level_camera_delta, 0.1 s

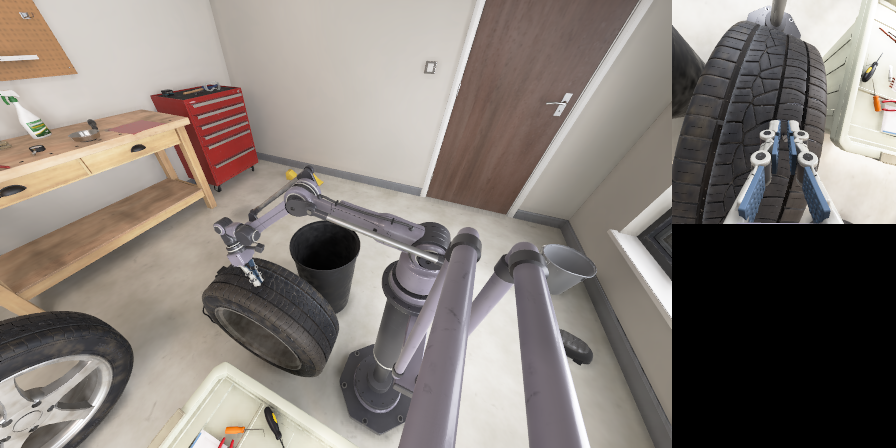R -296 705 509, 34 91 -26, -20 -20 -96, 8. Camera 1396, 0 64 76, 100 0 0

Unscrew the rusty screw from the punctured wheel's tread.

R500500499500500500501
